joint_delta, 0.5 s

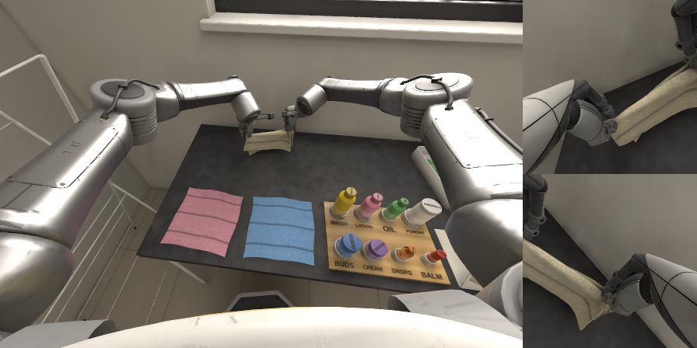R joints 78 41 -94 54 -98 34 -148, 814 -180 127, 0 0 -100, 99 14 0, 0, tips 19 53 131, 24 60 136, 6 63 136, -11 55 132. L joints 84 21 -91 51 -119 55 -110, 787 4 127, 0 1 -100, -99 -14 0, 0, tips 19 -50 130, 24 -67 136, 7 -66 135, -11 -60 132. Torso joints 802. Base. Head -4 52. Camera 133 -6 693, 61 -4 -79, -7 -100 0

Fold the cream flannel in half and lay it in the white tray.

R493518473561431479593500t502523486i497480490m500488494r500500500 L490503477557462506577499t502480490i498521491m499510496r500499500 B500500500
